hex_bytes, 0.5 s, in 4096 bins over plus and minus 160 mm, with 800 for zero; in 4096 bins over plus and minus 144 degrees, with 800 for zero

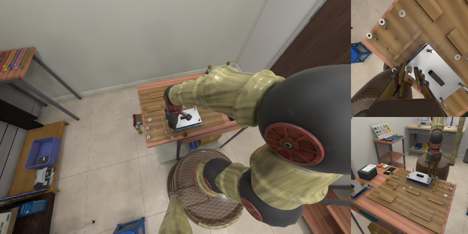R -6 682 316, 0 100 0, 47 0 88, 26. Camera 763, 0 88 47, 100 0 0

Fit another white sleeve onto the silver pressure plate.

8F96D761F7FF8007B5BD2
